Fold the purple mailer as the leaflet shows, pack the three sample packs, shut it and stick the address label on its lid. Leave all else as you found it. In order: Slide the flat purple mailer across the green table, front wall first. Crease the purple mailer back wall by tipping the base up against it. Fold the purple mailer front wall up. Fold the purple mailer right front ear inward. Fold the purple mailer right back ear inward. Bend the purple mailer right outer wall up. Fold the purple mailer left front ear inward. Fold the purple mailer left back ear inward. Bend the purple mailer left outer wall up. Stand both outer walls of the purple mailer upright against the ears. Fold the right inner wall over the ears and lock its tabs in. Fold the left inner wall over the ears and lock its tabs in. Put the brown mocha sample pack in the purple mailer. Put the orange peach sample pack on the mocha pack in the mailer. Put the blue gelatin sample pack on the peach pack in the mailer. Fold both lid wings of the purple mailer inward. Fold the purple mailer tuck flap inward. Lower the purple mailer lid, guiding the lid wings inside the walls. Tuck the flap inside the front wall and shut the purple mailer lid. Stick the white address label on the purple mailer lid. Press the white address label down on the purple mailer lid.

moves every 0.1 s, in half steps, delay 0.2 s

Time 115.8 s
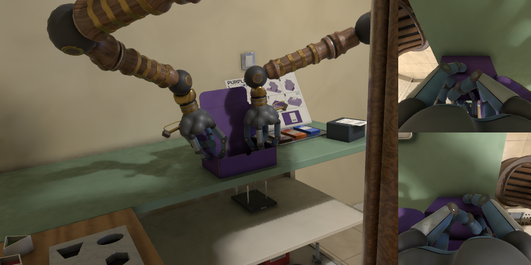C514 R554597555510599504462508408000t500532619i510498678m500528680r474502679e646494541 L499591531523597510409517538000t500466622i508500677m501453678r455498679e432480444

L500516500489500524500m500497503r491507499
L499514498494500513500m501494503r489510500
Rt500508503i498499500r499498500 L498508497m502491503r487511500
Rt500511500i497498500m501497499r498496499 L498504497499500503500m503491503r490509501
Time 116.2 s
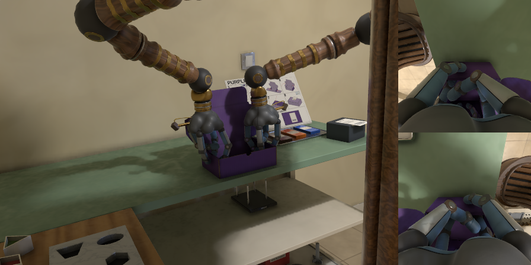C514 R555598555510599504462508408000t500528619i509501677m500528679r474502679e646494541 L499595532501600500407501538000t500465622i508500677m499457677r457498678e442474459

Rt500511499i495496499m502495499r498494499 L498500497m503494501r496504502
Rt500507495i494497498m503495499r499493499 Lm500502499r505498502
Rt500499501i494500497 Lm499505498r508491502
Rt500495503i495504496m504498499r502497500 Lm498512498r512491500
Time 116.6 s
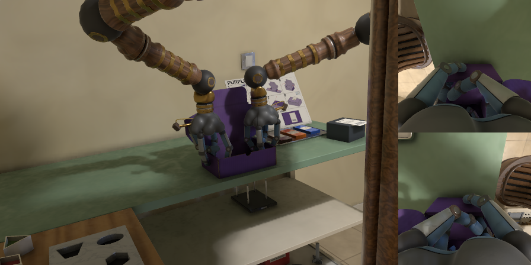C514 R554598555510599504462507408000t500539619i508498678m499527679r472500678e646494541 L499596532498600499407499538000t500465622i507500677m501446681r443506679e443474460

Lm499508502r508495502
Lr508499502
Lr508502501
Lr509505501
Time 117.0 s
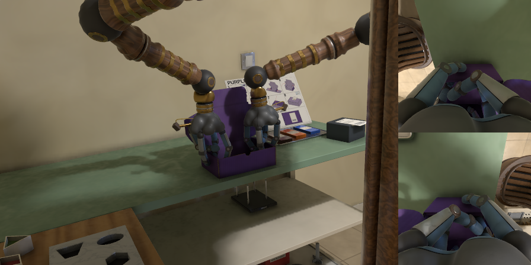C514 R554598555510599504462508408000t500537620i507497677m499525678r471497679e646494541 L499596532498600499407499538000t500465622i507500677m499452681r451497681e443474460

Lr510506500
Rt500495502i500505500m501503501r502504500 Lr509506499
Rt500491508i500507500m502504501r503506500
Rt500491508i500509499m503505501r504507500
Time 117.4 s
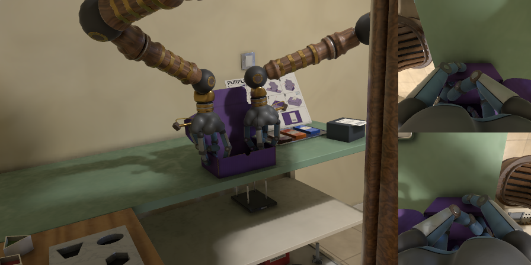C514 R554598555509599504462508408000t500537619i507498677m499526679r472498679e646494541 L499596532499600500407499538000t500465622i508500677m499453683r455498684e443474460

Rt500491508i499509499r504503500
Rt500494505i497507497m503500500r500498500
Rt500498503i495505497m502496499r498495500
hold
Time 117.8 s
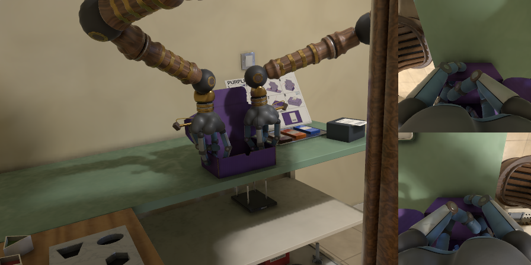C514 R554597555510599505462508408000t500530620i509502678m501531680r475505679e646494541 L499595532499600500408499538000t500465622i508501678m499454682r456499684e443474460

Lm501511497r506501497
Rt500510502i497496499m498495498r499495499 Li498498499m501514497r518501494
Rt500511501i496494499m497492498r500493499 Li497498499m501511498r518502495
Rt500511498i494493498m497489496r501492498 Li496497499m502508499r515502496
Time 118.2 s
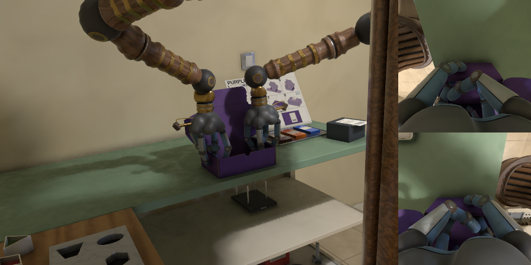C514 R554598555510599504462508408000t500529620i509502678m501530680r473502679e646494541 L499596532499600500408499538000t500465622i508501678m499455682r456499684e443474460

Rt500505495i495496498m499488496r503492498 Li494495498m503506499r512504497
Rt500498500i497501498m502491497r505495499 Li492494496m503505499r510504497
Rt500494503i500506498m505495497r507498499 Li491494495m504505499r509505497
hold
